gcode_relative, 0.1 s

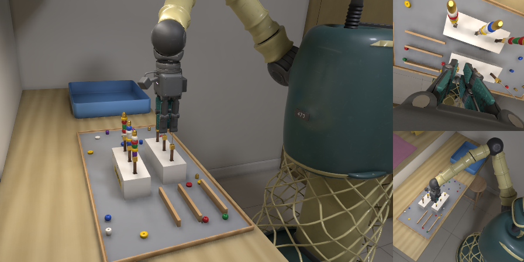R 673 -57 181, 0 0 -100, -11 -99 0, 16. Camera 1023 678 499, -48 -79 -38, -87 50 6

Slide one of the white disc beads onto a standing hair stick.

G91 G1 X0.1 Y-0.1 Z-10.5 A0.0 B0.0 C0.0 S0.1
